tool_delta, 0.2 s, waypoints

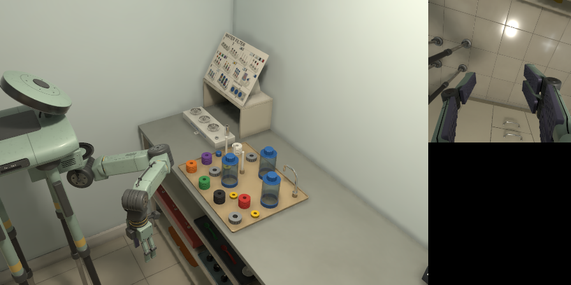R -258 1129 940, 0 100 0, 71 0 -70, 70. Base. Camera 1243, 0 57 82, 100 0 0

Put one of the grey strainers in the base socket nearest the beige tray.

R501501501500500500500 B520493510
